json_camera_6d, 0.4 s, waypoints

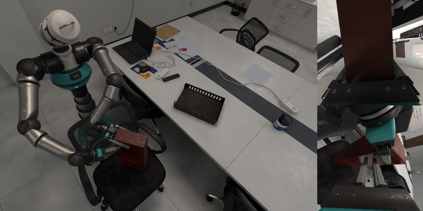R -240 244 973, 65 -3 76, 72 -26 -64, 14. L -165 201 975, 89 42 15, 26 -76 60, 74. Camera 1811, 7 -62 -79
{"right": {"position": [-0.240, 0.244, 0.973], "rotation": [-0.216, -0.966, 0.143, 0.725, -0.256, -0.640], "gripper": 0.014}, "left": {"position": [-0.165, 0.201, 0.975], "rotation": [-0.364, 0.497, 0.788, 0.258, -0.759, 0.598], "gripper": 0.074}}

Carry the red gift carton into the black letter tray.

{"right": {"position": [-0.235, 0.232, 0.978], "rotation": [-0.218, -0.965, 0.144, 0.722, -0.258, -0.641], "gripper": 0.014}, "left": {"position": [-0.164, 0.199, 0.974], "rotation": [-0.366, 0.494, 0.789, 0.262, -0.759, 0.597], "gripper": 0.060}}
